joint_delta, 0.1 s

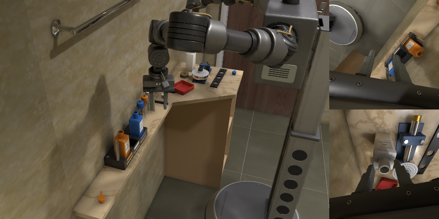R joints 90 45 -126 48 -63 36 -6, 560 -541 950, -5 20 -98, -97 -25 0, 42. L joints 122 50 -128 121 -69 10 88, 448 361 1092, 0 0 -100, 93 37 0, 38. Torso joints 847. Base. Camera 93 1312 1743, 27 -79 -55, -94 -33 0

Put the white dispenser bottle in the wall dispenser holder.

R490498503497508495502500 B500500500
